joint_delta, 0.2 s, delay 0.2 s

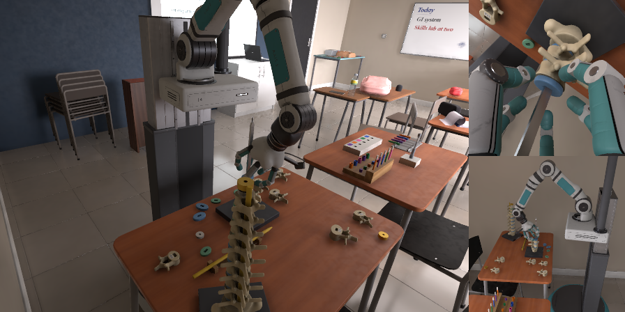R joints 0 42 109 -4 61 102, 422 -10 159, -53 -6 -84, -12 -98 14, 55, tips 0 -36 146, 35 -11 147, 21 29 147, -21 28 147, -34 -11 147. Torso joints 764. Base. Camera 978 -493 574, -72 54 -44, 58 81 5

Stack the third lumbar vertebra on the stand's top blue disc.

R487442493515443492506t500496500i504499500m503503500r498504500l496498500 B500500500
